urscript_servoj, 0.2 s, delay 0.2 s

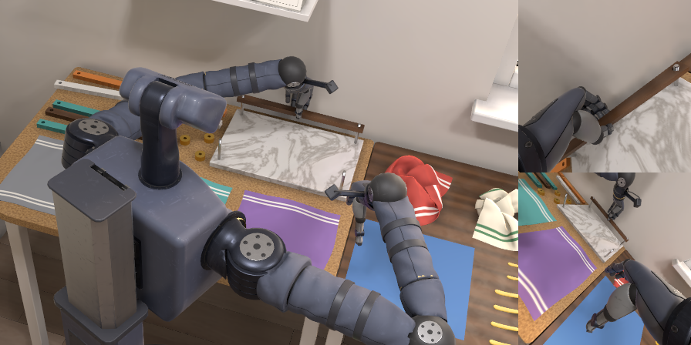R joints 95 83 -81 133 -86 63 -170, 405 -245 932, 0 0 -100, 74 67 0, 96, tips 15 -12 123, 21 106 124, 4 106 125, -13 107 122, -28 104 102. L joints 74 18 -63 72 34 -89 63, 700 119 861, 0 0 -100, -94 -33 0, 16, tips 15 -31 124, 21 -63 125, 4 -62 125, -12 -61 122, -28 -59 109. Torso joints 562. Base. Camera -675 -733 2144, 59 42 -69, 63 -77 8
servoj([1.6654, 1.4459, -1.4188, 2.3190, -1.4992, 1.1051, -2.9663]) # right
rq_move(0) # right
set_thumb([0.015, -0.012, 0.123]) # right
set_index([0.021, 0.106, 0.124]) # right
set_middle([0.004, 0.106, 0.125]) # right
set_ring([-0.013, 0.107, 0.122]) # right
set_little([-0.028, 0.104, 0.102]) # right
servoj([1.2905, 0.3118, -1.1033, 1.2603, 0.5980, -1.5522, 1.0928]) # left
rq_move(212) # left
set_thumb([0.015, -0.031, 0.124]) # left
set_index([0.021, -0.063, 0.125]) # left
set_middle([0.004, -0.062, 0.125]) # left
set_ring([-0.012, -0.061, 0.122]) # left
set_little([-0.028, -0.059, 0.109]) # left
set_torso([0.562])
set_base([0.000, 0.000, 0.0000])

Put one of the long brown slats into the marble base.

servoj([1.2719, 0.3118, -1.1083, 1.2579, 0.5862, -1.5357, 1.0995]) # left
rq_move(252) # left
set_thumb([0.014, -0.058, 0.113]) # left
set_index([0.020, -0.047, 0.120]) # left
set_middle([0.004, -0.052, 0.121]) # left
set_ring([-0.012, -0.055, 0.120]) # left
